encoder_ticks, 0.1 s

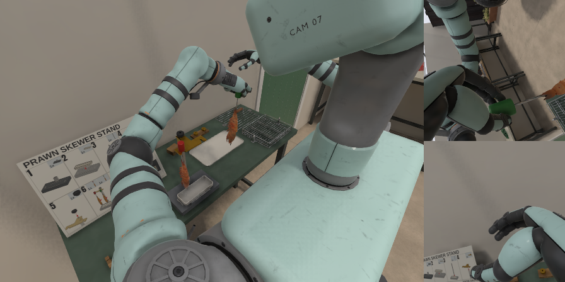R joints 6 78 18 110 127 -50 66, 448 -326 470, 20 93 -31, 98 -21 0, 49, tips 13 8 105, 20 71 105, 5 70 105. L joints 84 3 -43 76 119 -77 -71, 368 -253 419, 34 -69 -64, 91 42 2, 16, tips 12 -23 105, 20 -51 106, 5 -53 105. Torso joints 374. Base. Camera -33 247 727, 57 -53 -63, -69 -72 -2
2119,2941,2248,3305,3495,1478,2802,49,13,8,105,20,71,105,5,70,105,3009,2085,1564,2910,3399,1166,1242,16,12,-23,105,20,-51,106,5,-53,105,374,0,0,2048

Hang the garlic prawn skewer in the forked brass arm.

2120,2938,2247,3301,3498,1474,2798,50,13,8,105,20,71,105,5,70,105,3011,2082,1564,2903,3399,1166,1239,2,14,-38,101,18,-41,102,5,-48,103,374,-2,29,2048
